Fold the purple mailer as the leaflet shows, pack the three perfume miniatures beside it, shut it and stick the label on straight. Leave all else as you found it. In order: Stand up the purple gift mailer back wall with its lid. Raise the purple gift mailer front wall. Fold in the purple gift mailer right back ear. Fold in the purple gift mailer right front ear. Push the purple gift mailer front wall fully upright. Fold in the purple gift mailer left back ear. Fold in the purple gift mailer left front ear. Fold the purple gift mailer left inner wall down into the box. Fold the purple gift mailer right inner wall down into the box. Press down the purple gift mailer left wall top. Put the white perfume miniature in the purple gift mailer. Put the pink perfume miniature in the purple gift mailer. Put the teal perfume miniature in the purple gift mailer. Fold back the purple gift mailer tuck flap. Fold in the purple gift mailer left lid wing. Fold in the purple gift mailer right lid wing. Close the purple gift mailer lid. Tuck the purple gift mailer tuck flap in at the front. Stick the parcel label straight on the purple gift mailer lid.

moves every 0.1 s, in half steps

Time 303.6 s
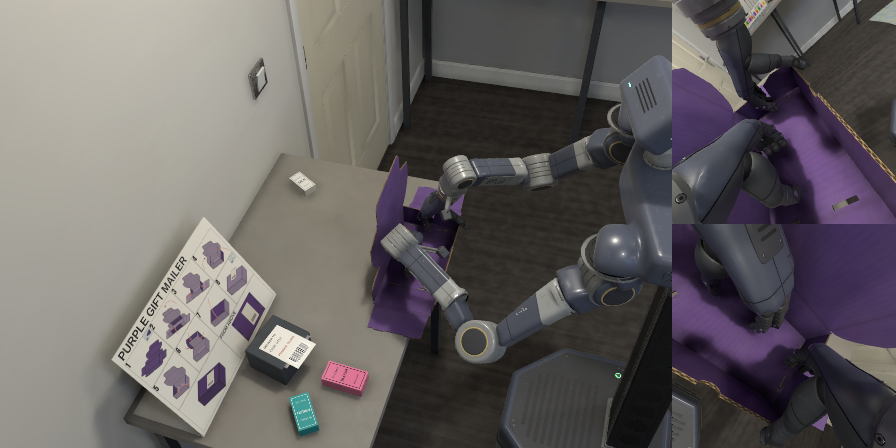C548 R541868576537593503412534535096t514488622i519599626m506600626r486597623l472599605e606846600 L517872550493600501471499404060t515491625i521416626m504416625r488415622l473416611e547834462

R498524504497498488500r502501499
R500524504
hold
hold
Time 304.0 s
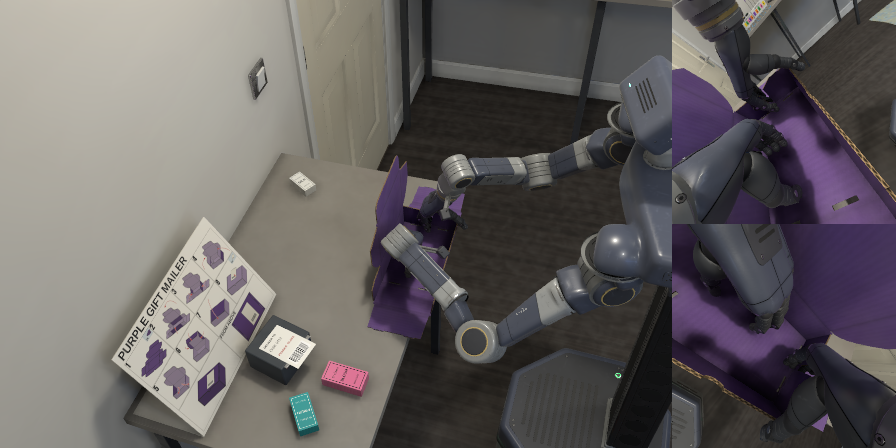C548 R541868576538593503413535534093t515491623i519598626m506599626r486596622l472598605e605846600 L517872550493600501471499404060t515491625i521416626m504416625r488415622l473416611e547834462

Rt500503501i502501500
Rt500512503i502494500m498493499r502498499l500497501 Lm500501500r500501500l499496499
R500524504t501513504i502492500r502494499l500494503 L511502485495500507500t500496500i501503500m500505500r500505500l499502499
R498524504t501514504i502492500 L523466462500496515500i500504500l500505499e513506445
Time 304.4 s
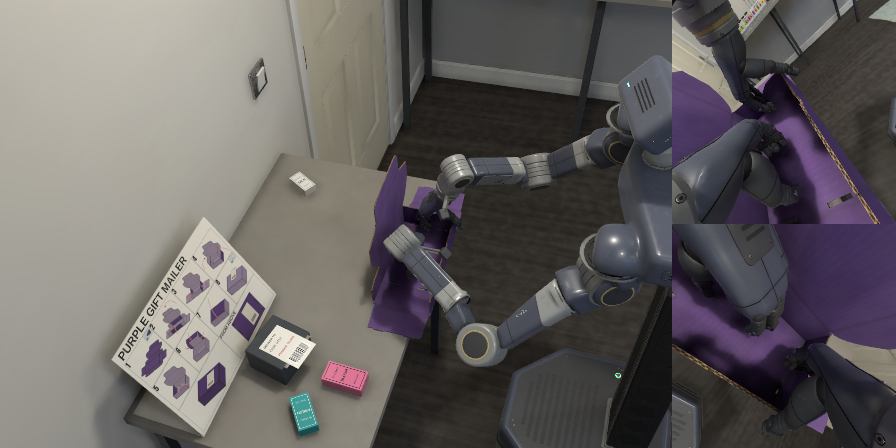C548 R540868577537593503413534534084t514496625i520596626m506595625r486593622l472595607e605846600 L518872549492600501471498404060t515490625i521414626m504417625r488417622l473415610e548835460

R504524502t501512502i501492500m498496500r501497500l500496502 L520442445509482508500t500496500i500509500m500505500r500505500l500506499e526512426
R504522502t501517503i501492501 L502444435520468489500t500496500i500504500m500504500r500504500l500501499e541524431
Rt501518503m498497501 L487462435526460474500t500496500i500504500l500500499e552536442
Rt501512502i501497501m498498501r502500500 L481474439526458470500t500499500m499500500e555538454
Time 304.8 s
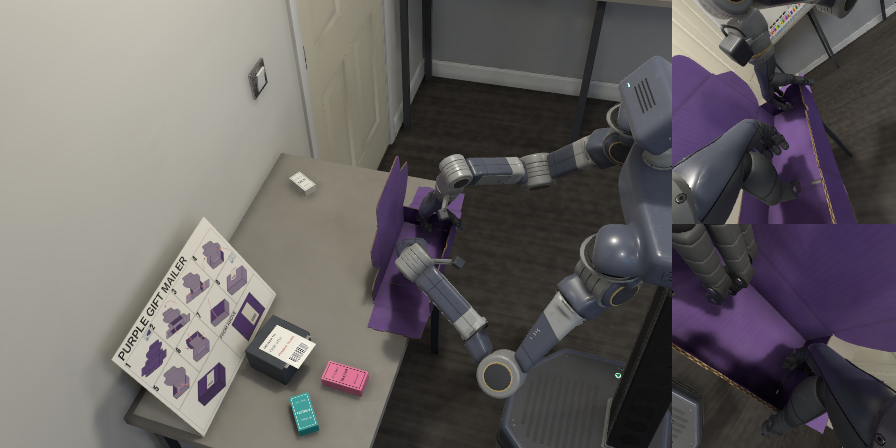C548 R540869576539592502413536534081t514495625i520590626m506593625r486589622l472592608e605846600 L519861536495599513492512401048t515485625i521422626m504423625r488422622l473421609e557840445

Rt501508501i501500500m498499500 L482478442527458468500t500492499i500506499m500502500e557538464
R501522503t501505501i501501500 L481480444527458468500t500499500i500501500m500500501e559536471
Rt501503501i501502500m498500500 L477484448523456468500t500499500i500499500m500501500
Rt501502501i501503500 L472490455521454468500t500502500
